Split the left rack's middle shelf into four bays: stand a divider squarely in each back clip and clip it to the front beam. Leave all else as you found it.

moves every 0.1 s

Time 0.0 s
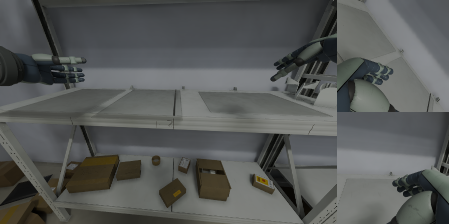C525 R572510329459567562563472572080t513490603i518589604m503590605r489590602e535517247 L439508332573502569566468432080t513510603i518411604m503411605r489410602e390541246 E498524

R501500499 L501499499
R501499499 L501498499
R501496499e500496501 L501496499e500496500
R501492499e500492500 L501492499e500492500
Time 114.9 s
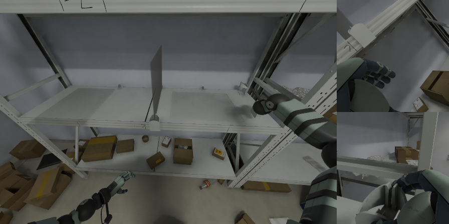C539 R635595381521560578597476493045t513510604i520570605m505567605r491536546e608567281 L445678306540585535459550424063t513496605i517421605m504421605r490421602e375602241 E494539

R471490480498483493500 L500501504506502494500t500495500i500510500m500511500r500511500
R471492479498483493500 L500500504507502494500t500495500i500505500m500507500r500505500
R472494479498483493500 L499499504507501494500t500496500i500505500m500505500r500505500
R472496479499483493500 L500498503506501494500t500499500i500501500m499500500r500504500
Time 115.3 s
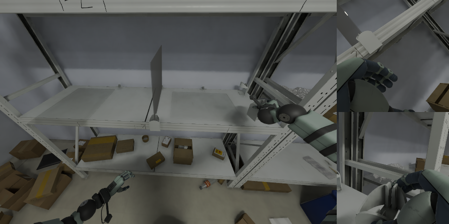C539 R623592372508560580592465518045t513510604i520570605m505567605r491536546e618570266 L445678308549577541462561430048t513490605i517429605m504430605r490429602e377606243 E494539

R472498479499483494500 L500497503506501494500t500491499i500505500m500503500
R472501479498483494500 L501497503507501494500t500500499i500501500m500501500r500501500
R472503479498483493500 L500496503507501494500t500497500i500502500m500502500r500501500
R472505479498483493500 L500495504507501494500t500503500
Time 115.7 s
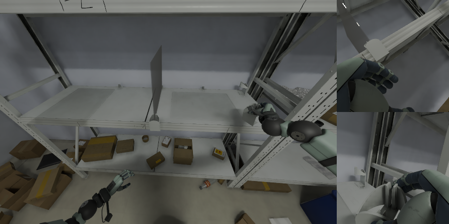C539 R610593364494562578580457541045t513510604i520570605m505567605r491536546e623578254 L446676310556568547467571437043t513487604i517432605m503431605r490431602e379611245 E494539

R472507479498483493500 L500495504507501494500m500501500
R473509480498483493500 L500494503507501495500m500501500
R473511480498484493500 L500493503507501495500
R472513479498484493500 L500492504507501495500
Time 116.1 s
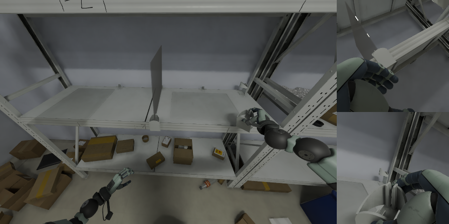C539 R598598355482566573563450560045t513510604i520570605m505567605r491536546e624587244 L446673313562558553472579446044t512489604i517432605m503432605r490432602e382615246 E494539

R472516479498483494500 L500492504507501495500
R472518479499483494500 L500491504507501494500
R472520479499483493500e499510480 L501490504507501494500
R473523480498483493500 L500489503507501495500
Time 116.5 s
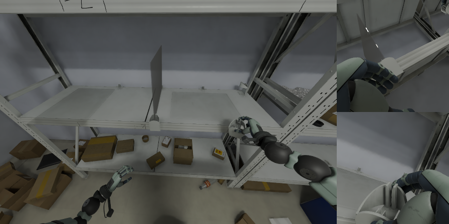C539 R586607346472570566541446574045t513510605i520570605m505567605r491536546e624593235 L447669315567547557478586455044t512489604i517432605m503432605r490432602e384619247 E494539

R473525480498483493500 L500487503507500496500
R472527480498483493500 L501486503507500495500
R472529479498483493500 L501486504507500495500
R472532479498483493500 L500485504508501495500
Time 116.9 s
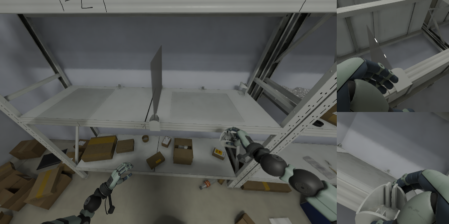C539 R573619338464575556515446583045t513510605i520570605m505567605r491536546e623596229 L447663317570536562485592464044t512489604i517432605m503432605r490432602e386621248 E494539

R472534480498484494500t502536489i499481497 L500484504508500496500
R472536480498484494500 L501483504508500496500e503506497
R473537480498484493500 L501481504508500496500e502506494
R474539480499484493500 L501480504508500496500e502505495
